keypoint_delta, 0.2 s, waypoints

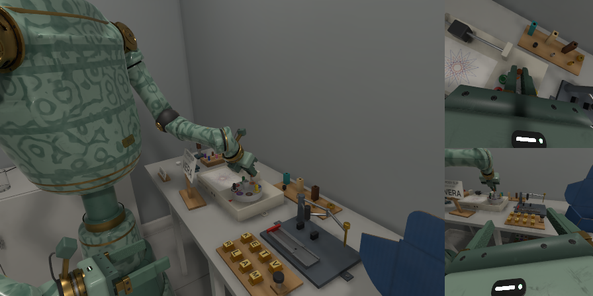R -174 369 412, 77 8 63, 63 -25 -74, 110. L 74 419 853, 46 77 44, 69 1 -72, 10. Base. Camera 543, -3 35 94, 100 8 0

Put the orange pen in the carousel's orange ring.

R500500500 L499510502494501507508501492 B500500500
